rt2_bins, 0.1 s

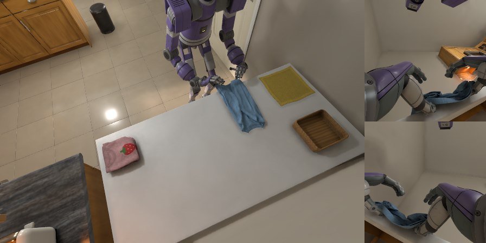R 424 -50 836, 85 52 -13, 11 7 99, 66, tips 15 6 125, 21 86 125, 4 88 125, -13 87 122. L 428 66 837, 72 -68 -12, -9 8 -99, 67, tips 15 -6 125, 21 -88 126, 4 -88 125, -13 -87 121. Base. Camera 1088 -532 1833, -46 11 -88, 39 92 -9

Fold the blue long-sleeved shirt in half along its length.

0 128 128 127 127 129 128 99 128 129 128 128 127 128 128 127 128 128 127 128 128 128 127 128 128 128 96 128 127 128 128 130 128 128 130 128 128 130 128 128 128 128
